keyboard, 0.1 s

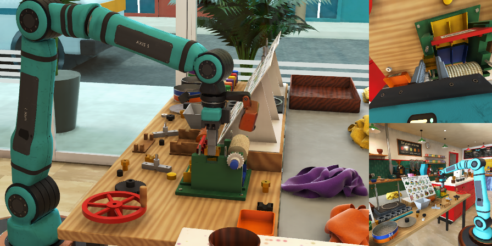R 78 503 1390, 0 100 0, 19 0 98, 27. Base. Camera 1414, 0 30 96, 100 -1 0

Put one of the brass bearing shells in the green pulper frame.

> f2 x27
